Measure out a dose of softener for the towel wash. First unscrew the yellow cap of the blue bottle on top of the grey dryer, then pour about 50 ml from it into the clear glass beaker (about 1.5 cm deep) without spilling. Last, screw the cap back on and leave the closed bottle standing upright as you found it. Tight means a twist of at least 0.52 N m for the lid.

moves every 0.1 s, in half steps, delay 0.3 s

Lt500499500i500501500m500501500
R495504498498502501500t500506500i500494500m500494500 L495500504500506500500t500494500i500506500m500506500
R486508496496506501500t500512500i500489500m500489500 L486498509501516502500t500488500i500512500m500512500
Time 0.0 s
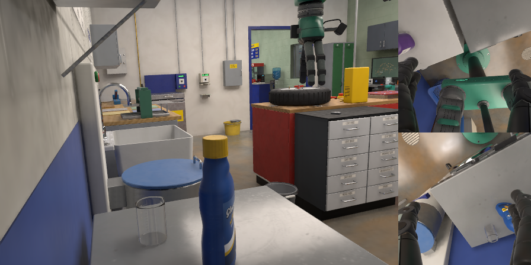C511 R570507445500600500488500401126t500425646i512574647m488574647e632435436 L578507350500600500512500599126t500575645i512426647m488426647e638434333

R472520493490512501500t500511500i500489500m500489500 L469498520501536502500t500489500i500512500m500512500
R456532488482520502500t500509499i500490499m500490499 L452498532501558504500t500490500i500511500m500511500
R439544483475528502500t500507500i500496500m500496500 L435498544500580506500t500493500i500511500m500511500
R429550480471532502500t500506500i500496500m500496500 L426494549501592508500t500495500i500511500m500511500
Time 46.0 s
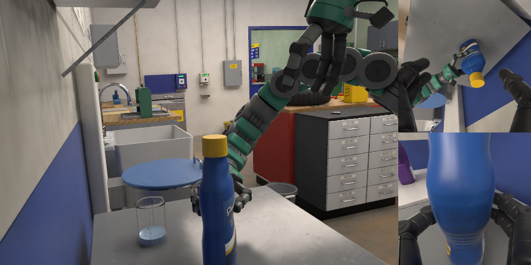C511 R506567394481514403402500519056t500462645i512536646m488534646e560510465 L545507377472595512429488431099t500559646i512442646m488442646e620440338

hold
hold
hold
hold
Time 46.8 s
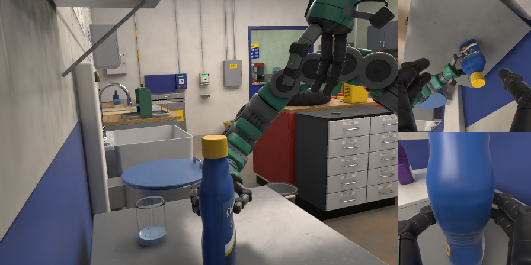C511 R506568394481515403402500519056t500462645i512536646m488534646e560510465 L545507377472595512429488431099t500559646i512442646m488442646e620440338

Rt500508499i500494499m500494499
Rt500499500i500501500m500501500
Rt500499500i500501500m500501500
Rt500499500i500502500m500502500
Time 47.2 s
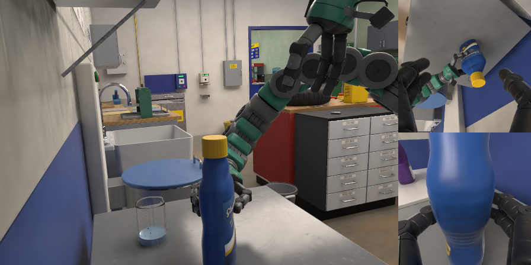C511 R506568394481514403402500519057t500462645i512537647m488534646e560510465 L545507377472595512429488431099t500559646i512442646m488442646e620440338

Rt500499500i500502500m500502500
Rt500497500i500504500m500506500
Rt500496500m500506500
hold
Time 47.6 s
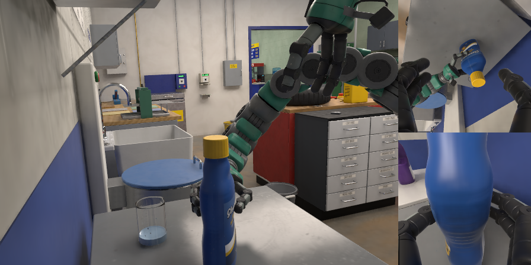C511 R506567394481514403402500519062t500459645i512539647m488536646e560510465 L545507377472595512429488431099t500559646i512442646m488442646e620440338

Rt500500501
R501500504t500499500i500503500m500504500
R503498516t500493500i500509500m500509500
R506496534t500487500i500514500m500514500
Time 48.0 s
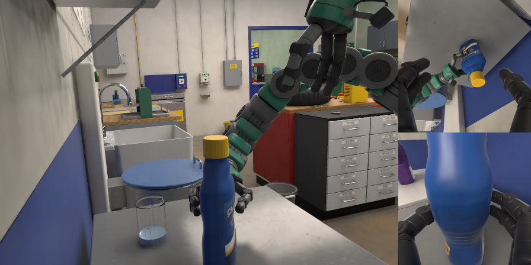C511 R506567394481514403402500519070t500455645i512542647m488541646e560510465 L545507377472595512429488431099t500559646i512442646m488442646e620440338

R511490560t500485500i500516500m500516500
R516486581m500511500
R519480595
R519476597
